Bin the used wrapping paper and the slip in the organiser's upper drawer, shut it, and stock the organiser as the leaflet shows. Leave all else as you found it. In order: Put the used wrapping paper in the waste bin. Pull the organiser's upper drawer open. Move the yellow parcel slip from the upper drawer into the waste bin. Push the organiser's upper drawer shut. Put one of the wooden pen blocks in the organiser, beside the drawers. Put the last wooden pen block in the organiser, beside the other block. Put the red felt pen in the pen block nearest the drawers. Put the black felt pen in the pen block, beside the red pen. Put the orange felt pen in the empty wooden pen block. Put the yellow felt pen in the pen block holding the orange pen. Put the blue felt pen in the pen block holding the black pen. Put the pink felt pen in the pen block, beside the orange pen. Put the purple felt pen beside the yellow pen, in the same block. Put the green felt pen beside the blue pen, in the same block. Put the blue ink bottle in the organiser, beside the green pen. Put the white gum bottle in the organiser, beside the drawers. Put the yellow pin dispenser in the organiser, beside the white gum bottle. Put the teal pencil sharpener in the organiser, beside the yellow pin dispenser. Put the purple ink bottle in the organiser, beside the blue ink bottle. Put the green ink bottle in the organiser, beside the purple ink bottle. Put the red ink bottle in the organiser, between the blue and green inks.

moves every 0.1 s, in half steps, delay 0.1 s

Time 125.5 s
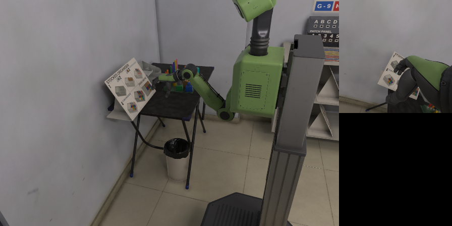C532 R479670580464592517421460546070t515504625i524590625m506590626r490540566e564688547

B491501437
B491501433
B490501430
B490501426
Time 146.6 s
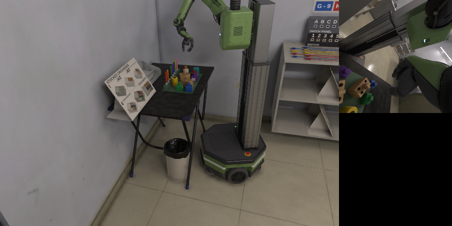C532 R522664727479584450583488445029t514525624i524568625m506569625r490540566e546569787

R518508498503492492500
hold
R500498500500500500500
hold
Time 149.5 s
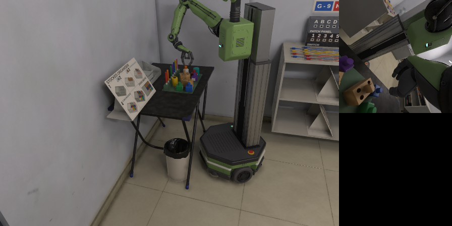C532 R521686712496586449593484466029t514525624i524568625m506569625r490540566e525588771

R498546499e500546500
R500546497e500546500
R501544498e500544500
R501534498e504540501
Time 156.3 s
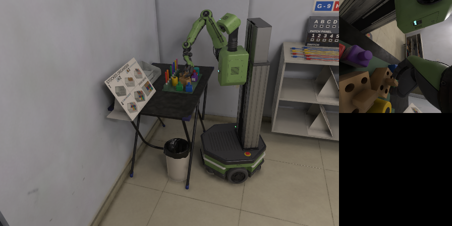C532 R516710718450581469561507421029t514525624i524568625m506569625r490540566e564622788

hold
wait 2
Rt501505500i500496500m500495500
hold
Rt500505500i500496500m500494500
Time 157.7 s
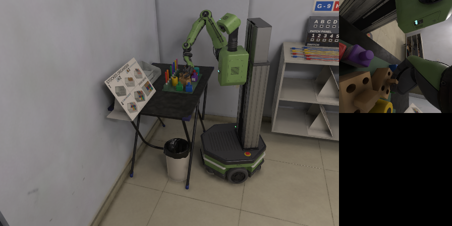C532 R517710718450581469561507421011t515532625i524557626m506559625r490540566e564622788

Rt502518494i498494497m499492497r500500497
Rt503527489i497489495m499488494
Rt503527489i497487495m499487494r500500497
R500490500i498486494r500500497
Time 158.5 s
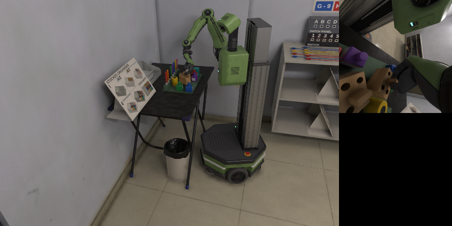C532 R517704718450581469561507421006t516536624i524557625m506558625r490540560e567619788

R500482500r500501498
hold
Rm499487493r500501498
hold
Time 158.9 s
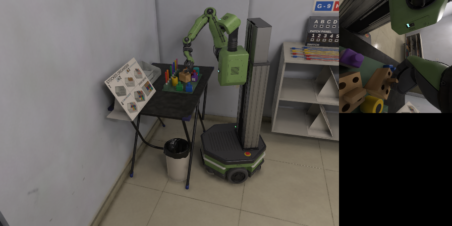C532 R517700718450581470560508420006t516536624i524557625m506558625r490542557e571617787

hold
R500480500499502502500
R499458502498504503500
R496432509498506503500
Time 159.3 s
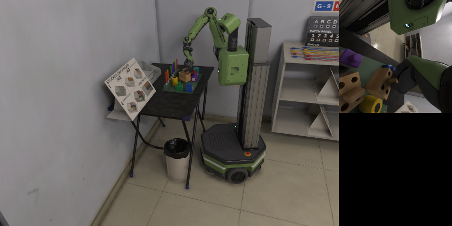C532 R517698718449580470559507420006t516536624i524557625m505557625r490542556e572617787

R491416516499508504500
R483408524499514504500t501525489r500501500
R475408531499518502500
R459416540497524500500
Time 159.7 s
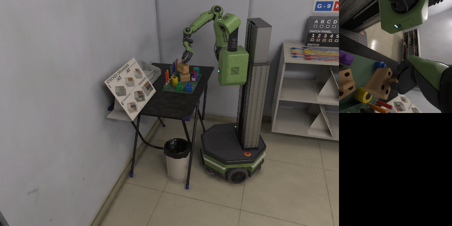C532 R514680722445579473552508415006t515536624i524557625m505557625r490543556e583614787

R445430547497528500500
R431450552498530499500
R422466555498530499500
R415484558498530499500
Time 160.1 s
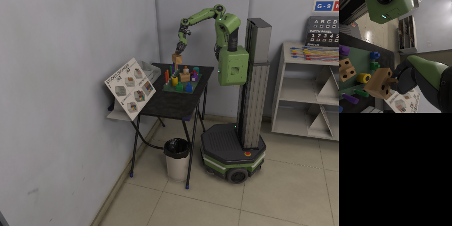C532 R502667733441579484535506406006t515536624i524557625m505557625r490543556e587613785

R414500559500530497500
R415514558502528497500
R419522555504528498500
R425526554504526498500
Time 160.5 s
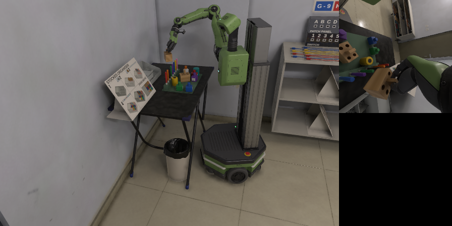C532 R484668746440580496515506401006t515536624i524557625m505557625r490543556e577612784

R434528551504522501500t500525489
R451522541504516501500
R465512529503512500500
R482504514503508500500e486500495
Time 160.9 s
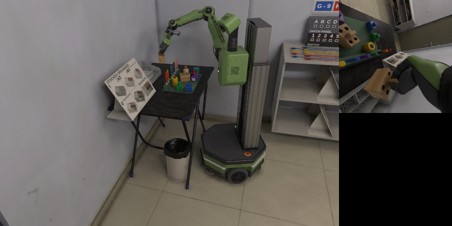C532 R472673757441581506501508400006t514536624i524557625m505558625r490543556e568614782

R492500504502504501500
hold
hold
hold
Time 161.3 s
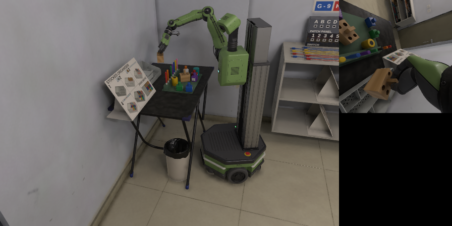C532 R470674758441581508498509400006t514536624i524557625m505558625r490543556e566614782

R501500498
hold
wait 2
B500500510
B500500527
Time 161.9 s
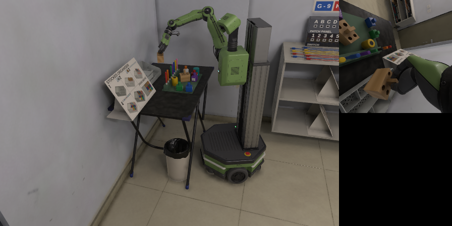C532 R470674758441581508498509400006t514536624i524557625m505558625r490543556e566614782

R500500497 B500500546
B500500557
B500500560
R501498498 B500500553
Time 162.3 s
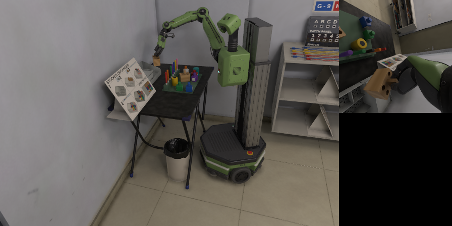C532 R462674738441581500512509401006t514536624i524557625m505558625r490543556e555614777

B500500539
Rt501524490m501486492 B500500519
hold
R500498503
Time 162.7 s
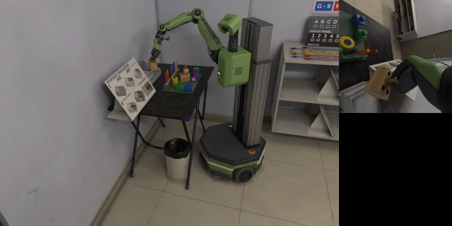C532 R457674724441581495521509403006t514536624i524556625m507558625r490543556e545614769

Rm497488494
hold
hold
R486494512499506502500t503525490m499486493
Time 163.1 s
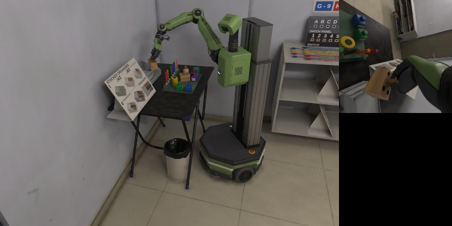C532 R457674725441581495521509403006t513536624i524556625m506558625r490543556e545614770

R468488528497514500500
R450482546496522499500
R440478558494528501500
R434474569493532503500
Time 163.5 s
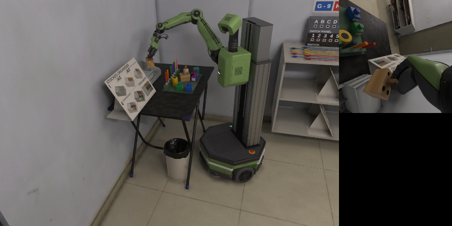C532 R450671732441581499509506401006t514536624i524556625m507558625r490543556e543615770

R433472577493534503500
R435470581493534503500
R439470582494534505500
R449470579494534505500
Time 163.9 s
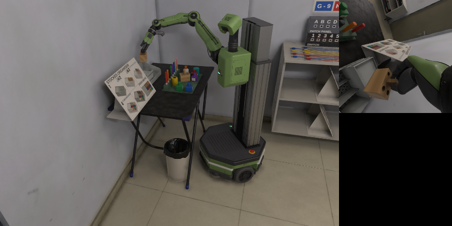C532 R437666749441580510485501401006t514536624i524556625m507558625r490543556e538619770

R457472575494532505500
R467476560495524504500
R477484543498518503500
R488490524t504525489
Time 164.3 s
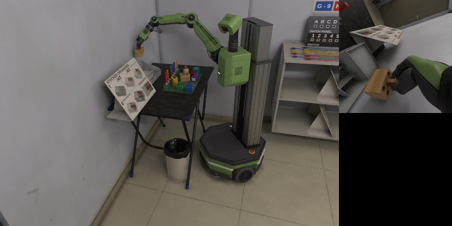C532 R429661764441579518466496406006t514536624i524556625m507558625r490543556e534622770

hold
hold
R500498497
hold
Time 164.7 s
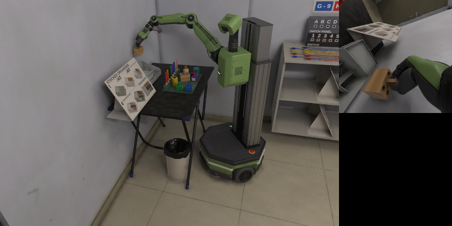C532 R428660766441579519463495407006t514536624i524556625m507558625r490543556e533623770

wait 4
R501498498
Rt505525489m498486492
hold
hold
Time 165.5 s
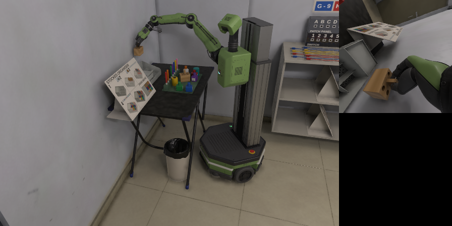C532 R428660766441578519464496407006t515536624i524556625m507557624r490543556e533622770

R501502498
R501514498e500516500
R500530500e498534499
R500546500e500546500
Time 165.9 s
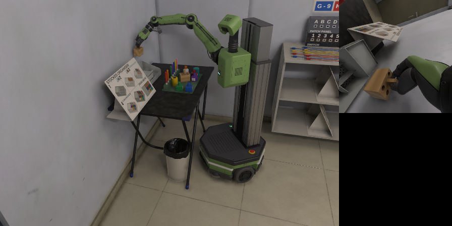C532 R428662765441578519464496407006t515535624i524556625m507557624r490543556e533624770

R500554500e500548503
R501552498e500546503
R500544500e500544500
R501540498e500542500
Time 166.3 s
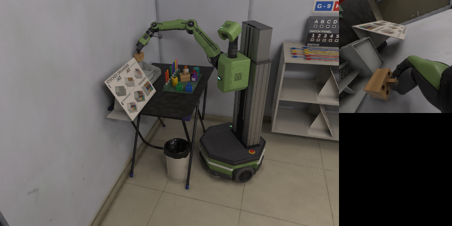C532 R428673766441579519464495407006t515535624i524556625m507557624r490543556e533633770

R501540498e500542500
R501536498e501540498
R500526500e501536496
hold
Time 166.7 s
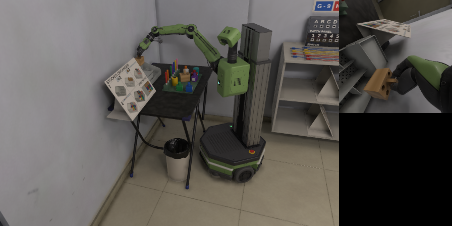C532 R428682766441579519464496407006t515535624i524556625m507557624r490543556e533642770

hold
hold
hold
hold
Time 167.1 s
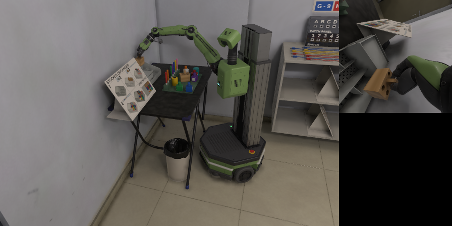C532 R428682766441578520463496407006t515535624i524556625m507557624r490543556e533645770

R497504493500502497500
R493512485502504494500
R492528487501504496500
R493544493
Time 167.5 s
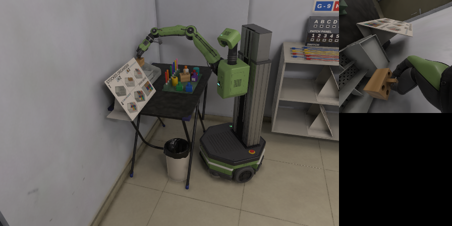C532 R427684764443580521462497408006t515535624i524556625m507557624r490543556e532644768

R497548498
R497540498502500501500
R498522496
hold
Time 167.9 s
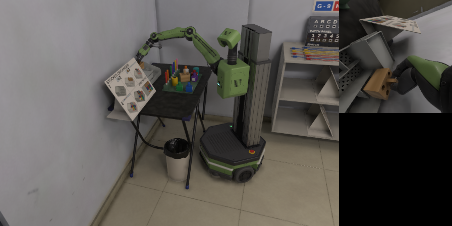C532 R426693763443580522461497408006t515535624i524556625m507557624r490543556e531647769

R501500498
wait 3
R498500499502500501500
R497502498
R495502497503502502500
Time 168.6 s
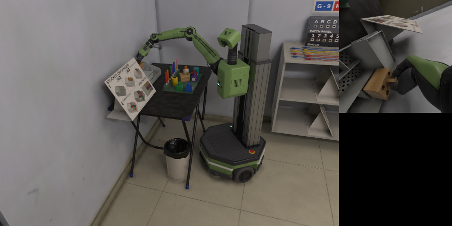C532 R426694763443579522461497408006t515535624i524556625m507557624r490543556e531647770

R495502497
R497506498
R498510499
R500512500
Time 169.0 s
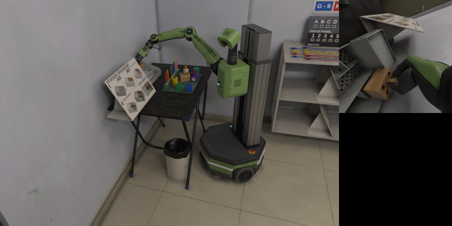C532 R424695763443579523460498408006t515535624i524556625m507557624r490543556e531647769

R500512500501500498500
R500510500
R498508499501500498500
R501506498
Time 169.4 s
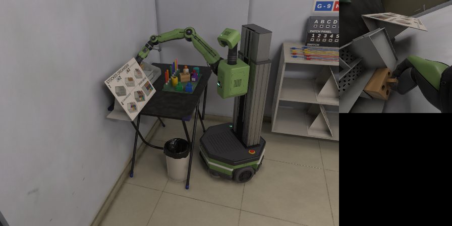C532 R424697763443579524460499408006t515535624i524556625m507557624r490543556e530648769

hold
hold
R500498500
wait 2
R497512498502500497500
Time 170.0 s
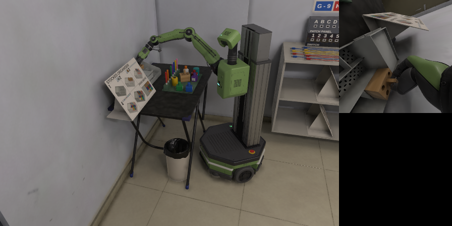C532 R424698763444579524460500408006t515535624i524556625m507557624r490543556e530648769

R495524497503502492500
R494534498503502492500
R497534500503502495500
R500536500
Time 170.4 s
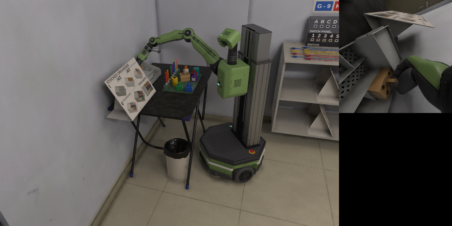C532 R424703763447581526459503409006t515535624i524556625m507557624r490543556e527649767

R501534498
R501528498503500500500
R501522498503500500500
hold
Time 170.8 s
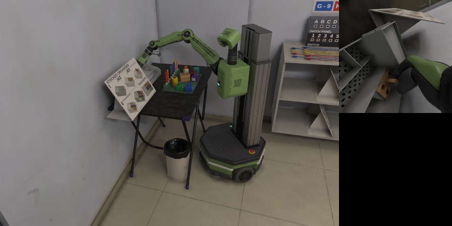C532 R424709763448581528459504409006t516535624i524556625m506556624r490543556e526651768

R497516498t504527489i497488496
R496514495
hold
hold
hold
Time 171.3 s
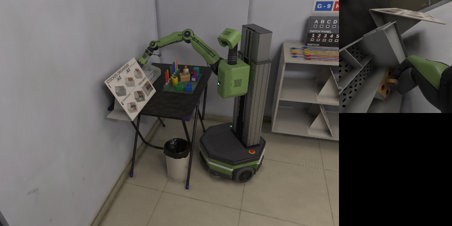C532 R424709763447580527458503409007t515534624i524556625m506556624r490543556e527651769

Rt502514495i498494497m500494497
Rt501500500i500500501m500499500
Rt500499500i500502500m500502500
R495514497t500498500i500503500m500503500
R496514499t500497499i500503499m500505499
Rt500496500i500506500m501507500r500499502
Rt500498500m501508501r500498506
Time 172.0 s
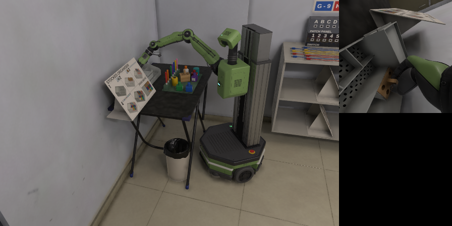C532 R424710763447580527459503409012t515531624i524560625m505558624r490543556e527651769

Ri500504500m501508501r500497507
Ri500501500m501506501r500498506
Ri500499500m502505501r500499504
Rm502503501
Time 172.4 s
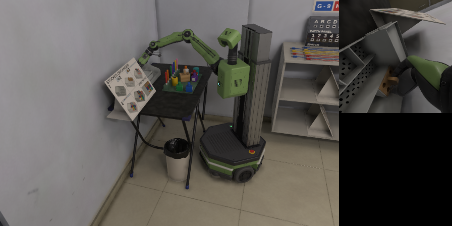C532 R424710763447580527459503409021t515529624i524566626m506566625r490540563e527651769

hold
Ri499497499r500500501
R495508497
R495500497i499496499m501501500e493490493
R495484497e493476493
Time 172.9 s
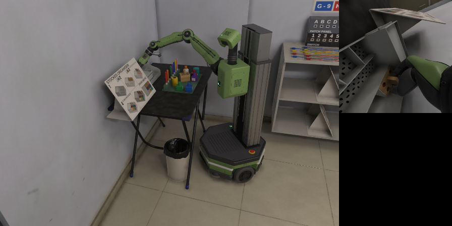C532 R424710763447580527458503409022t515529624i524566626m506566625r490540566e527651769

R495466497i500496499m501501500e495462494
R498450499m500499500e496456495
R500444500i500497499m499497500e500452497
R500448500i500501500e500452497
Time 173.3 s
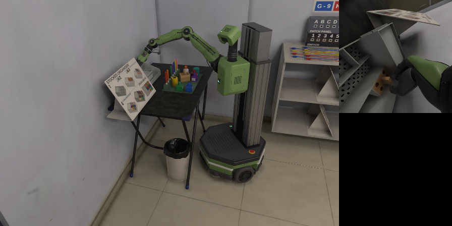C532 R423703762448581528459505409020t515529624i524562625m507567625r490540566e526644768

R500452500i500502501e500454500
R500454500e500454500
R500452500e500454500
R501454498e500454500
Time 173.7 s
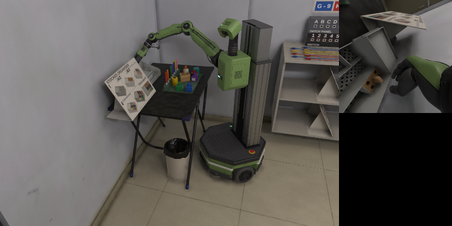C532 R423693763448581528459505409020t515529624i524564626m506564625r490540566e526634768

R501454498e502454501
R500454500e502454501
R502454501e500454500
R500454500e500454500
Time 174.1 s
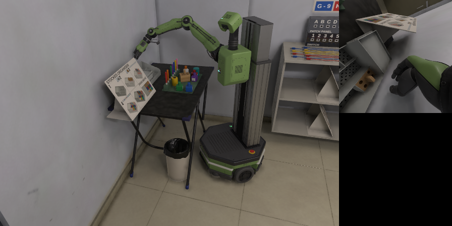C532 R423683763448581528459505409020t515529624i524564626m506564625r490540566e526624768

R501458498e500456500
R501468498e499462502
R500484500e500478503
hold
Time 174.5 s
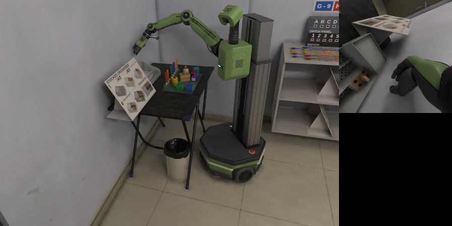C532 R424674762448581528459505409020t515529624i524564626m506564625r490540566e526615768

R500500500
hold
hold
hold
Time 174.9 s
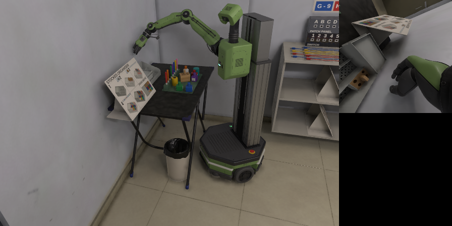C532 R424674763448581528459505409020t515529624i524564626m506564625r490540566e526614768

R508508489495502497500t500495500i500505500m500504500
R517520476489504492500
R529532462485506487500
R538540453481506482500t500499500
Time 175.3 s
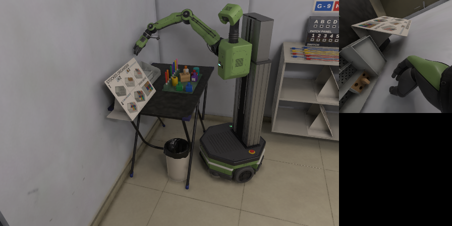C532 R425676760451583526458503410027t515526624i524568626m506567625r490540566e526614768

R543542450479506481500m500501500
R545536451481506482500
R538528461483506486500
R528518471488504489500
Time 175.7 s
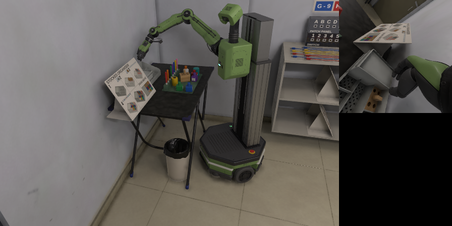C532 R434685750463591516453496412029t515525624i524569626m506569626r490540566e528614770

R516510484
hold
hold
hold
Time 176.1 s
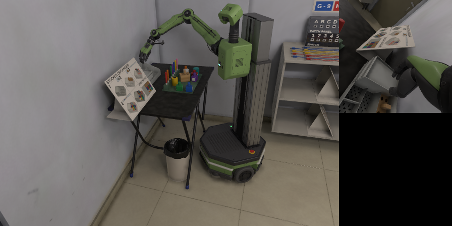C532 R438688746467594511452494413029t515525624i524569626m506569626r490540566e528614770

hold
B500500496
B500500485
B500500468
R500500503 B500500451
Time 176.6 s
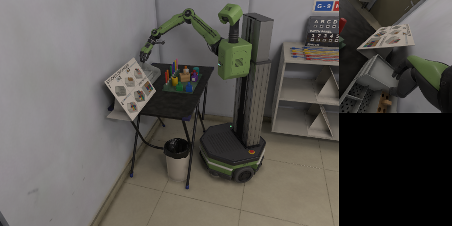C532 R439687750468594512449494414029t515525624i524569626m506569626r490540566e530614772

R502500504 B500500439
R502500504498500499500 B500500431
B500500428
R500498500 B500500431
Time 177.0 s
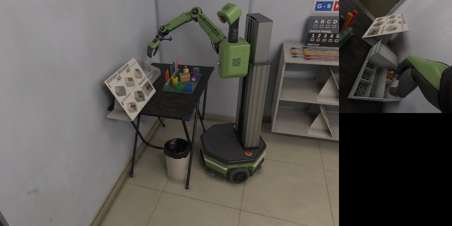C532 R454688780471594517435494425029t515525624i524569626m506569626r490540566e545614784

B500500438
B500500449
B500500463
B500500481
